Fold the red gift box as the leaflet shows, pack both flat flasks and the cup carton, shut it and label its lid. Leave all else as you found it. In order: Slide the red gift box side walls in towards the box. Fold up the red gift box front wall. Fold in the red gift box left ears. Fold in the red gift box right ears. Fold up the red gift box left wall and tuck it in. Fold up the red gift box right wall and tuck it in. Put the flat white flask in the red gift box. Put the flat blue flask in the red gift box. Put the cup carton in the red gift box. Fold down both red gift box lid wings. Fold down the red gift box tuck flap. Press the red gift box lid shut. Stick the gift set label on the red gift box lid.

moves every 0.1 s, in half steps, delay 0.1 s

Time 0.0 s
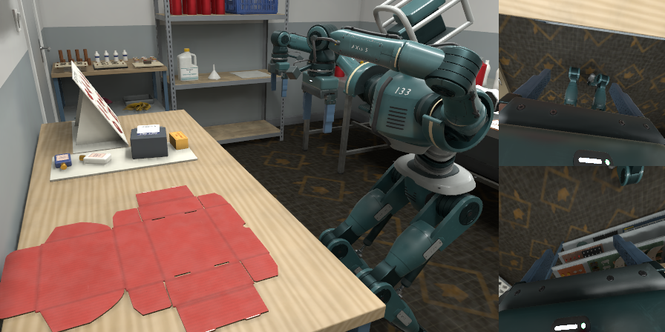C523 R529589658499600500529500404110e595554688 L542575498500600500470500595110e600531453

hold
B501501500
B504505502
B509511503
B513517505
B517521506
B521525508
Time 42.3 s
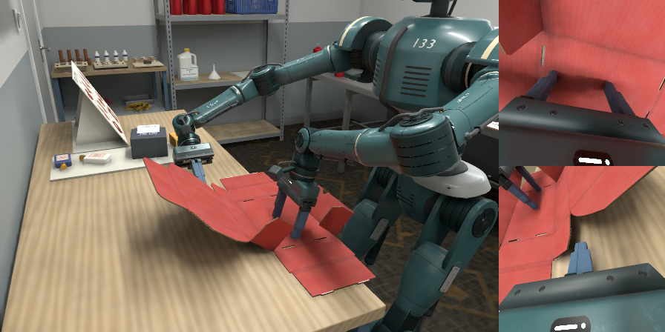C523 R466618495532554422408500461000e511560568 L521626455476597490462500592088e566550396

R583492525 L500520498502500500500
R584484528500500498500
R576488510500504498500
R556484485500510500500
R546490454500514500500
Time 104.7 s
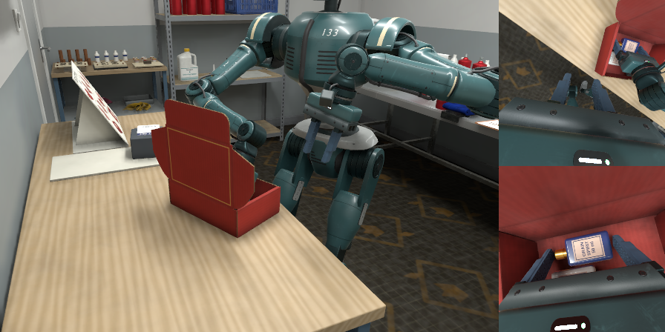C523 R478623468461581456425500566108e461569556 L536581456475597499427483566040e623542451

hold
R500500500
hold
R500494500
R500464500
R500430500
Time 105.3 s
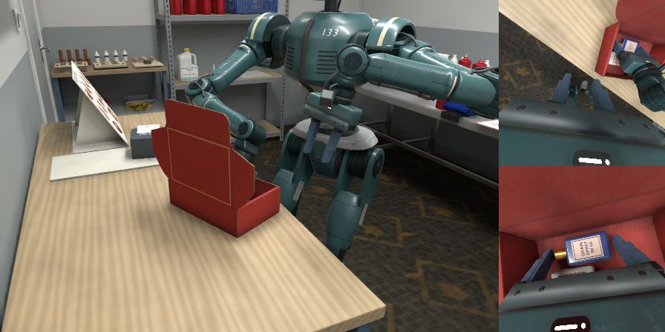C523 R477621469461581456425500566108e460569556 L536581456475597499427483566040e623542451

R500400500
R495388511503502500500
R479404556506504495500
R460436605510508490500
R448464633512512487500
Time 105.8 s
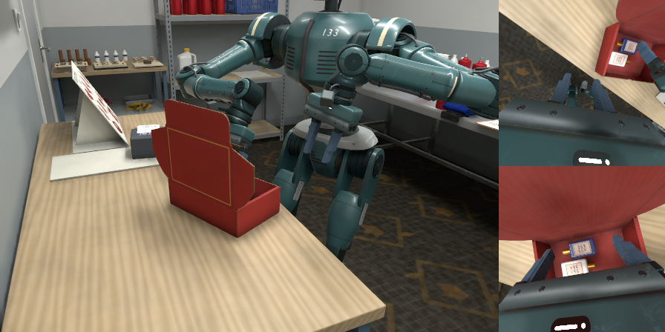C523 R475596477462583459426500568108e453559558 L536581456475597499427482566040e623542451

R447484640515514486500
R449494641516514485500
R448496643517514483500e460478627
R445498643519514481500
R446500641516514482500
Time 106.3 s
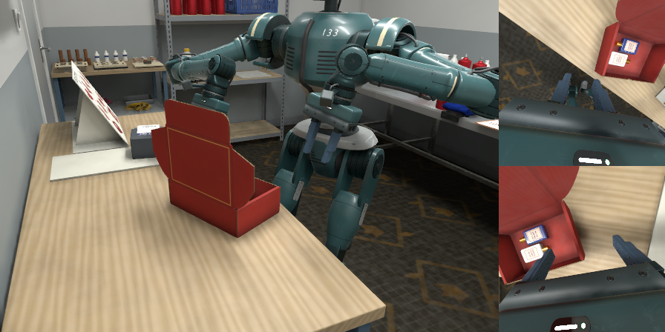C523 R460591515470592474435501576108e439555588 L536581456475597499427482566040e623543451

R449504641516514482500
R448504643514516481500
R447506640514516481500
R447508640514514481500
R447510644514514481500
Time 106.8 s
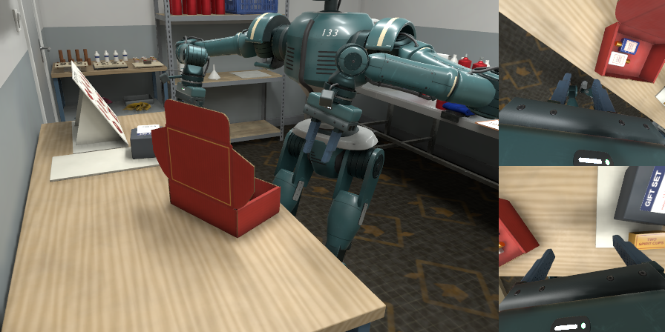C523 R446592553484598489445501584108e441544629 L536580456475597499427482566040e623543451

R447510644511514481500
R450516632510512483500
R459526614508510486500
R470544585506506492500
R479554559
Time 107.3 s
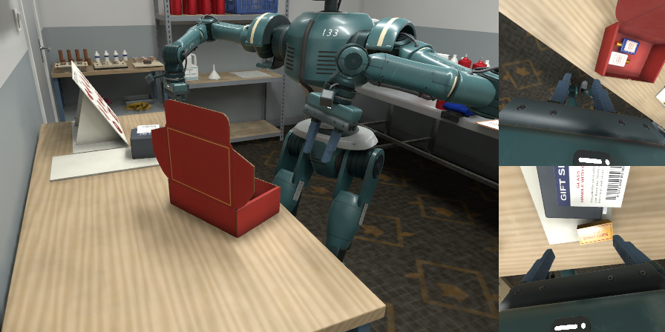C523 R433597588499600499455501589108e458526656 L536580456475597499427482566040e623543451

R488536531
R496512509
hold
hold
hold
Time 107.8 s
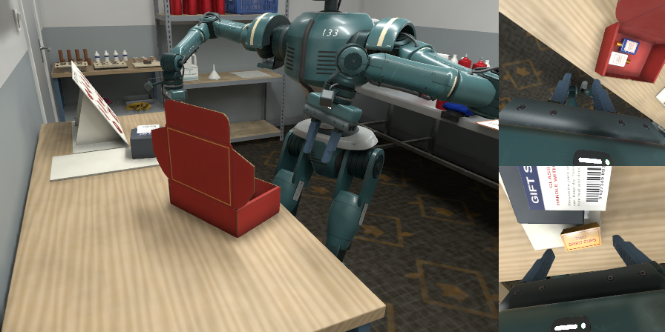C523 R431604593500600500455500589108e460523658 L536581456475597499427483566040e623543451

R506528499501502498500
R510554500
R507566500500502500500
R503562500
R503554500
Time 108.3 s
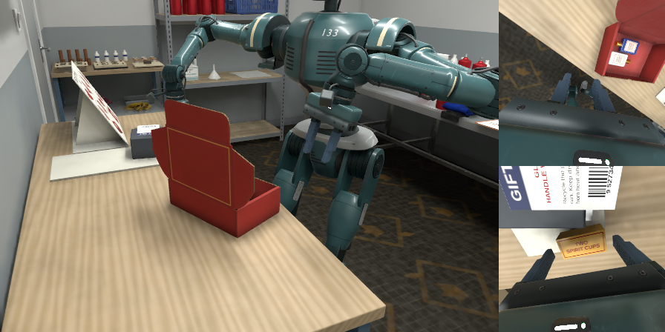C523 R433615593500600500456500590108e458526656 L536580456475597499427483566040e623543451

R500538500
R500520500
hold
hold
R500500500500500500467
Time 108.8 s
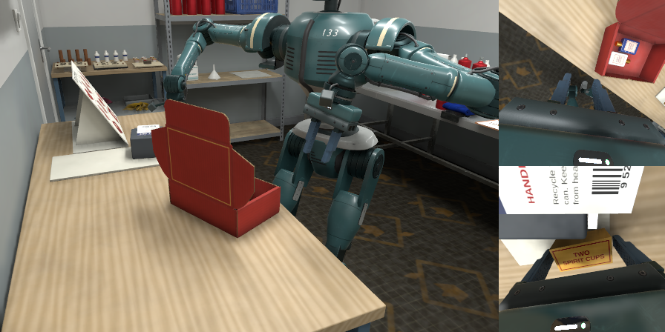C523 R433622593500600500456500590108e455529654 L536580456475597498427483566040e623543451

hold
hold
hold
hold
hold
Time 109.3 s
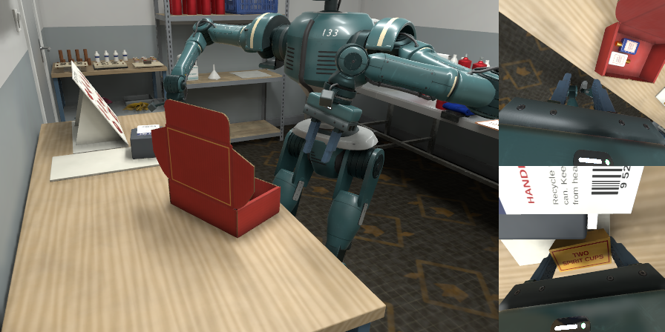C523 R433622593500600500457500590086e455529654 L536581456475597499427483566040e623543451

hold
R500496500
R500490500
R500474500
R500458500
R500440500e519486519
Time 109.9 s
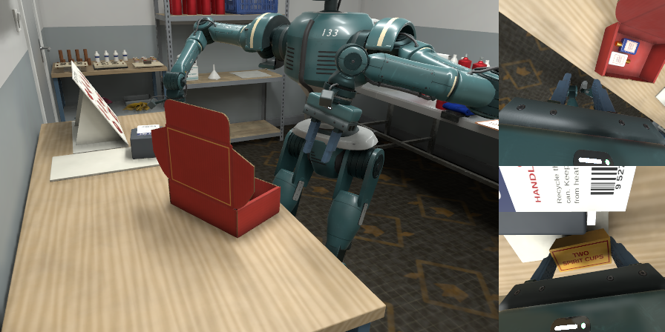C523 R433618593500600500456500590086e456528654 L536581456475597499427483566040e623543451

R500428500
R498416499
R500418500
R500448500
hold
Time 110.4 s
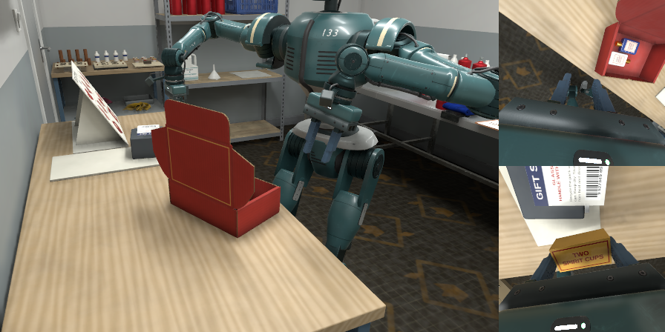C523 R433598593500600500456500590086e462523659 L536581456475597499427483566040e623543451

hold
hold
R527486446500474500500
R556472392500444500500
R566474370500424500500
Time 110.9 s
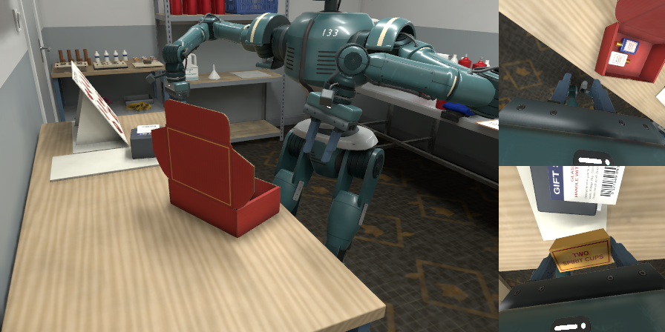C523 R437595585500600500444500583086e460525657 L536580456475597498427483566040e623543451

R561484369498416499500
R559492365498412499500e427576370
R553496363500412500500e439566354
R551498362499412502500e457554342
R551500359498414499500e475542341
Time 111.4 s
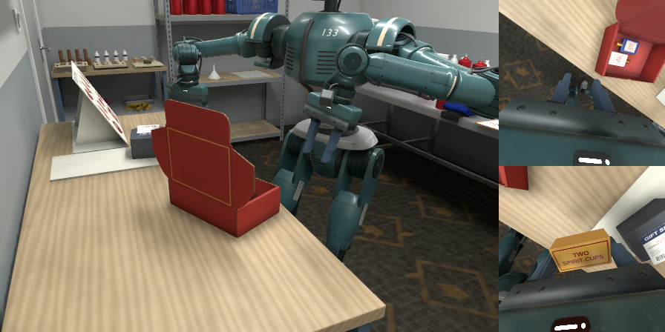C523 R453592549500600501402500518086e440545626 L536581456475597498427483566040e623542451

R548500357498414499500
R545504357499416502500
R539510358499418502500
R534516362498424499500
R530530374498444499500
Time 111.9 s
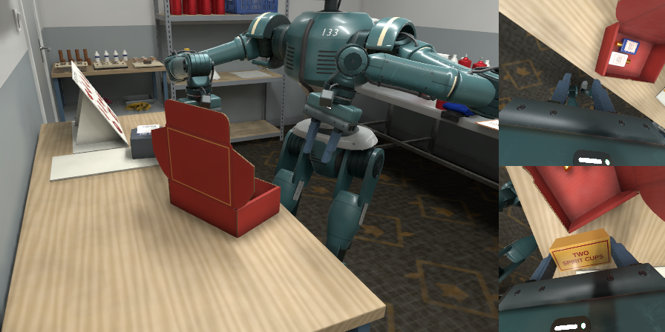C523 R465593510500600501419501442086e439552583 L536581456476597498427483566040e623542451

R523546393497468500500
R513568438497486500500
R504586478497496500500
R498592499
R499584502498500499500
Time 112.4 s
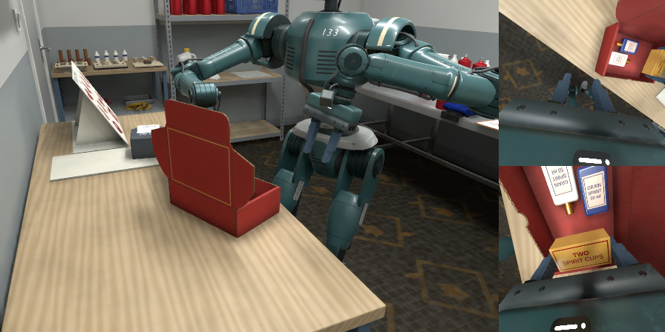C523 R469610492500600501434500425086e449556563 L536580456475597498427483566040e623542451

R500564500
R500544500
R500520500
R499506502500500500512
hold
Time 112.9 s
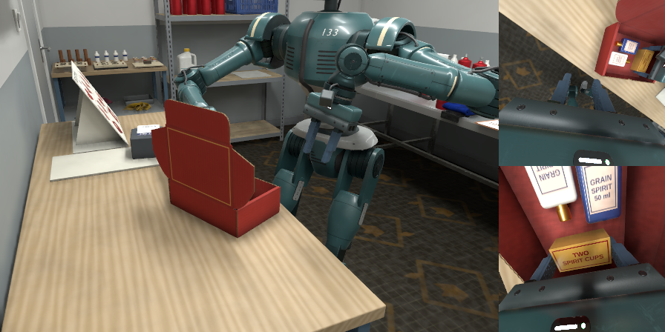C523 R469623492500600500434500425086e451562564 L536580456475597498427483566040e623542451

hold
hold
hold
hold
R500470500
R498436499 L498496499501496498500
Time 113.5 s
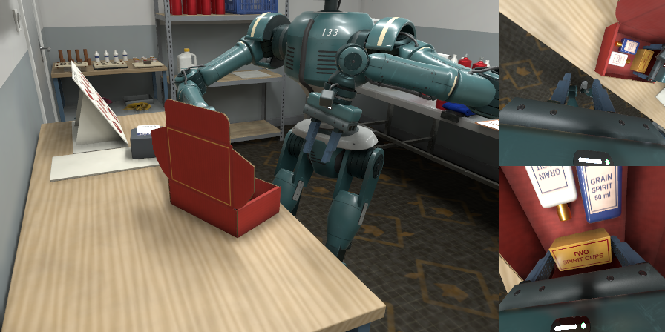C523 R469622492500600501434501425098e451562564 L536581456475597499427483566040e623542451

R498406499 L494480495508470496500
R500392503500502500460 L487464491515444493500
R501392523497502498460 L475460487518434493500
R500400544495500494460 L465466484520432493500
R489404552496500492460 L456472483520432493500
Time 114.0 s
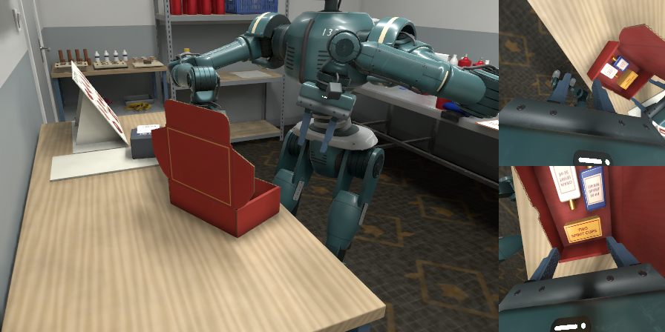C523 R469596495501600498433499425082e446552565 L532573453480598500406481530040e616541449

R475402548496500492462e469448546 L448476479519430491500
R449404532496500492500e473444544 L442484478519430491500
R428412514494500491500e482450531 L439490475518432493500
R420440491494500491500 L428496472518432493500
R419468468495500494500 L420500471518432493500
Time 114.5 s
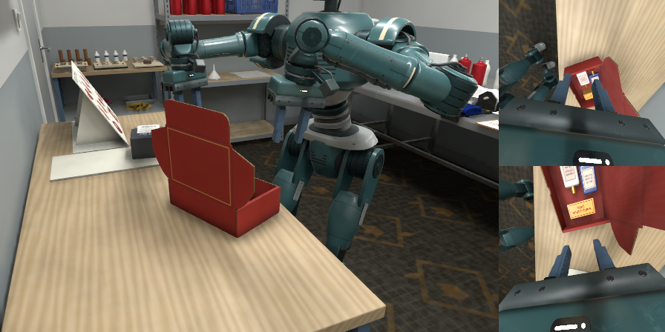C523 R457570504509599492434500425040e439539577 L517569447487599507408490463040e597540447

R420488439495500494500 L412506468518436493500
R425494423496502495500 L416508469514446495500
R456498445 L447506481507468498500
R487500481497500500500
R498500499 L500498500499498502500
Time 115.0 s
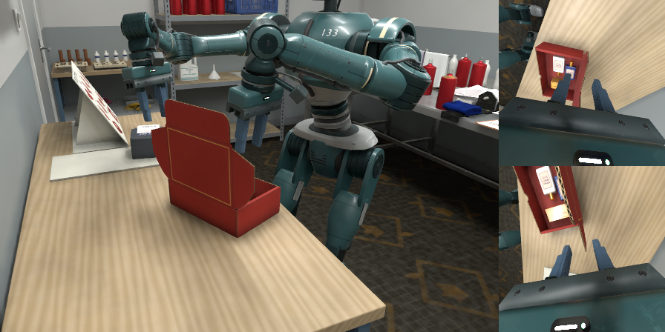C523 R440567490514598490433502426040e442534567 L498570440488598513433502425040e575537450

hold
R500508497502500501484 L498506499500500500484
R504526495 L497526500
R509546494500502500500 L492546504
R510558493 L491556506
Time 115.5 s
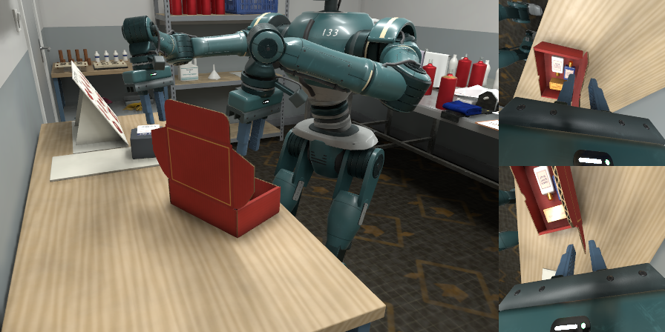C523 R440571489513599489433501426024e442535567 L498573441488598512434501425024e575538450

R508554493500502500476 L491552506499500502476
R505532496 L495532504
R503510500 L499510502
hold
R500500500500504500500 L500500503500496500500
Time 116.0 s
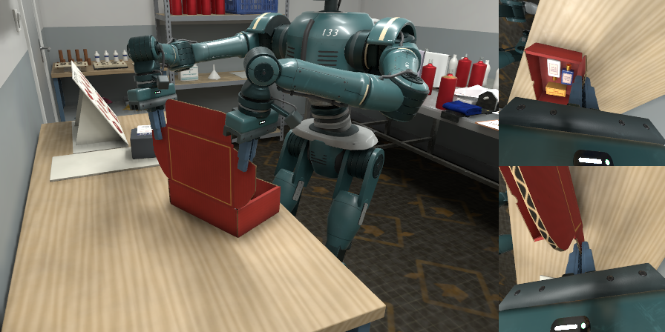C523 R442580488513599489432501426002e443540567 L497582442487598512434500425003e575543450

R505500504500526500500 L504500508500474500500
R510500507500550500500 L508500513500448500500
R514500508500562500500 L507500515500436500500
R515500506500566500500 L505500516503432500500
R518500503500570500500 L501500518503428500500
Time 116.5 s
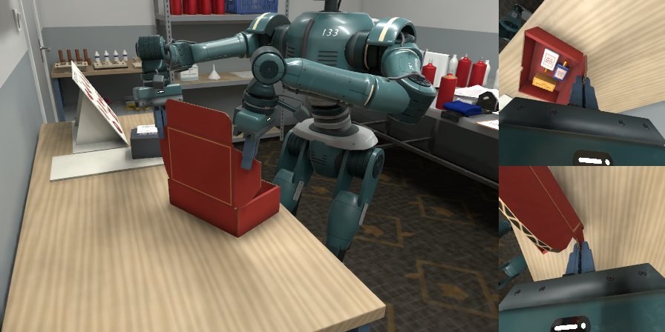C523 R444580490508599485410500456002e441542571 L498582444484599506466500406002e579544449

R520500503500572500500 L500500520503426500500
R522500501500572500500 L499500519503426500500
R521500498500572500500 L496500519502426501500
R519500494500572500500 L493500517502428501500
R519500491499572502500 L490500517502428501500
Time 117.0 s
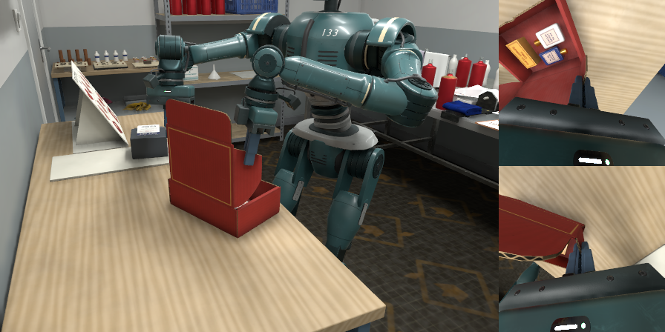C523 R449580491497599483403500522002e441543572 L498582449484598494534500406002e580546449

R520500490499570502500 L488502516502426501500
R521502491496568502500 L491502519499430504500
R523504502486548509500 L501506523492452511500
R527510514477526518500 L510510527482474521500
R528516526471510526500 L520518530476488527500
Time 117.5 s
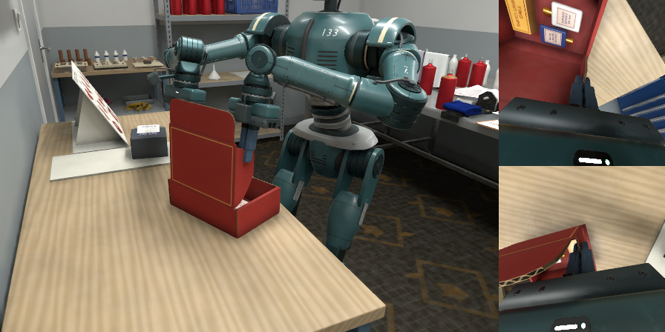C523 R454581490482597481430501571002e442544569 L497583454484596479579500438002e576548451

R529520528469502529500 L525522530472496529500
R529526528468498531500 L526526529468500531500
R527528527469498529500 L524530528469502529500
R524530525471498526500 L521530525471502526500
R519528519476498522500 L519528521476500522500
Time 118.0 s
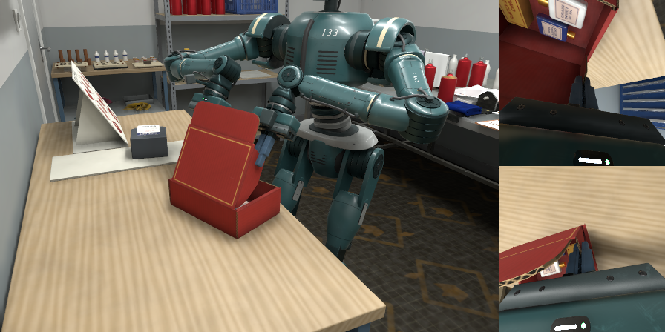C523 R461587498457578454431504572002e440551581 L503589462460578451580504440002e588555450

R512518511486500512500 L511516513488500513500
R505508504495500504520 L502506507
L499502502
hold
hold
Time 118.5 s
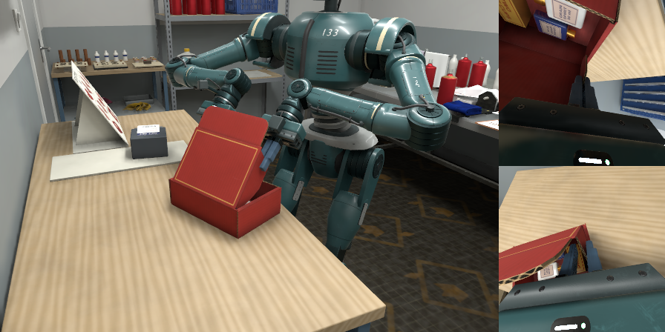C523 R463590500451569447430506571021e440556585 L505592464454569444580505440002e592560452

R502494504501500498518
R518472523501500496500
R527452547499500484500
R494470560497502453500
R454498560495502425500
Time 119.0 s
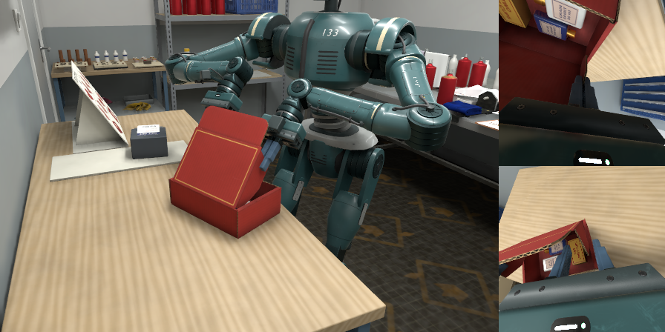C523 R467583506459573446431513571040e439554588 L505592464454569444580505440002e592560452

R447506545493502411500
R464498526491504407500
R484490508490504406500
R497484498490504406500
R506478492491504404500
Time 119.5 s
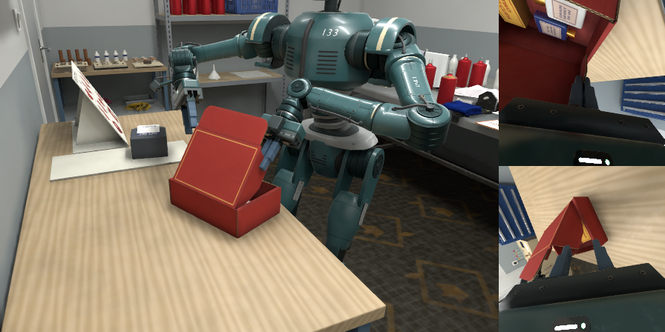C523 R457583515524577441467564569040e439549620 L505592464454569445580505440002e592560452

R510472490492504402500
R511466488492504402500
R512460484491502404500
R512458484490502411500
R510460483492502420500
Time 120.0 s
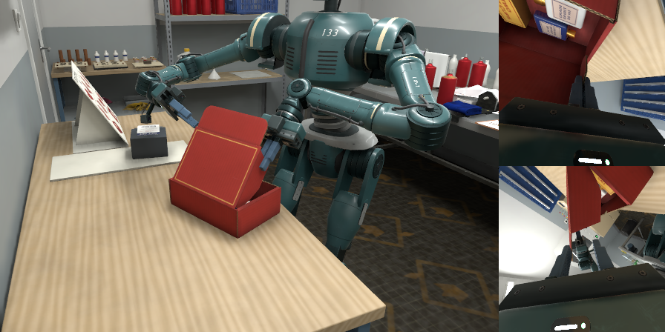C523 R459574511571525435533570563040e442559619 L505592464454569445580505440002e592560452

R507474488496502448500
R502490494498500479500
hold
hold
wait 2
R523498482499500502486
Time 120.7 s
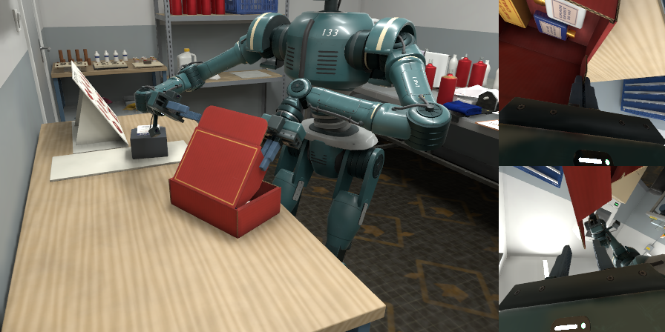C523 R460569509575500434554558561040e444566616 L505592464454569445580505440002e592560452

R543498465496500505500
R552498456495500504500
R547498460495502504469
R527498477
R508498493
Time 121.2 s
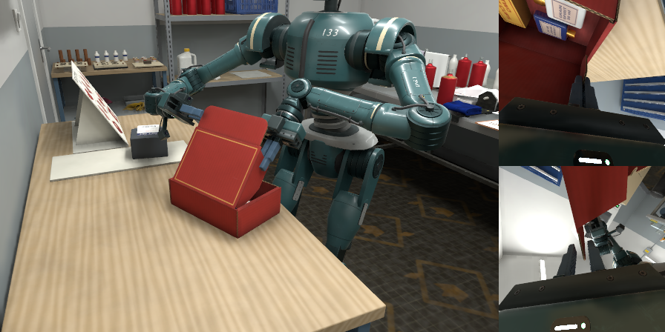C523 R470569501575500433553561559018e445569611 L505592464454569444580505440002e592560452

hold
R498500499500500500500 L500502500502502501520
hold
hold
hold
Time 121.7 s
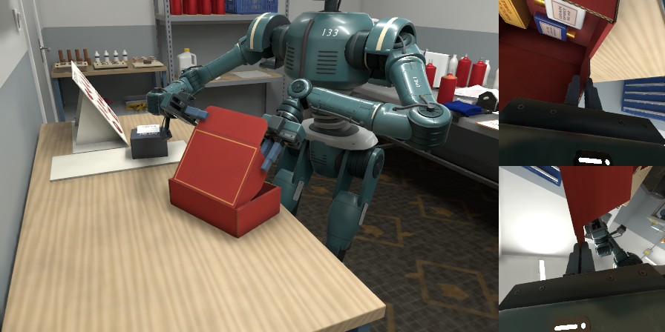C523 R471569500575500433553561559002e445569610 L505592464453570445579505439015e592560452

L503494502
L520468517
R502502501495500504500 L541446525499506494516
R505510506473500523500 L564458490492532477500
R512518511451500543500 L577480449482558460500
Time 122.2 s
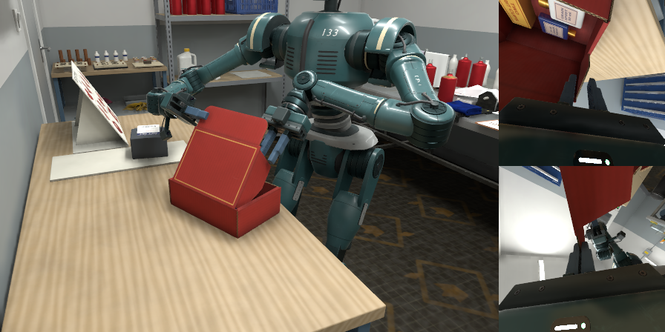C523 R471569500575500433552563558002e445570610 L510586467453570446578504438026e594557451

R515528516439500552500 L562490459477572453500
R517534517437500556500 L533488492478576452500
R517538517436500557500 L513486512479574450500
R514540515436500557500 L506486519478574452500
R511540513437500556500 L494490528477574451500e458462487
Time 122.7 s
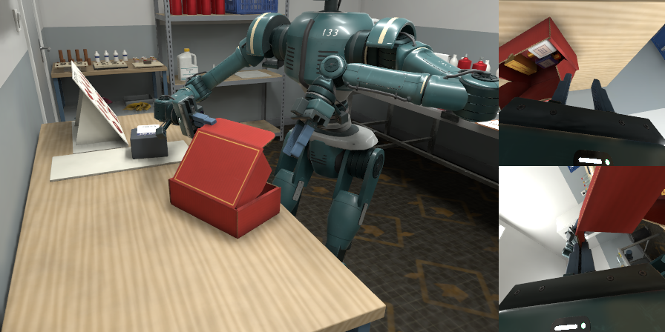C523 R475576504575500433513598514002e451577614 L523581462456582462520468407038e613542449

R509542509436500557500 L481492536477574451500e428464487
R506542505436500557500 L466494547480572453500
R503540502437500556500 L454500556482562460500
R503536500441500554500 L434504566489538475500
R501532498447500548500 L418508571
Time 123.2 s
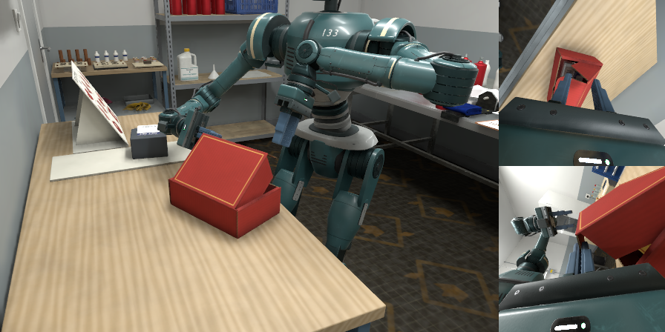C523 R477587507575500433463583458002e459587614 L516579473472591471444460427038e593535446

R501520498466500530500 L414510571
L421514564
R500500500498500503500 L448524534
L476534502
L488542486
